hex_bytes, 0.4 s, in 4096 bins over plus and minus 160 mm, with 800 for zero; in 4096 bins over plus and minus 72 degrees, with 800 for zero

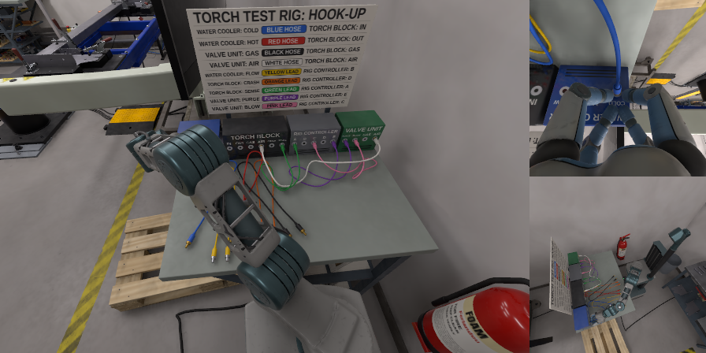R -316 579 643, -9 70 70, -77 -50 39, 18, tips 0 -23 156, 23 0 157, 0 14 152, -12 0 152. Base. Head -6 49. Camera 687, 0 75 66, 100 0 0

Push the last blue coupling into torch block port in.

88A73F4C385C93D5D1CD38007DF81581C80080D800872835782800835800800800800800
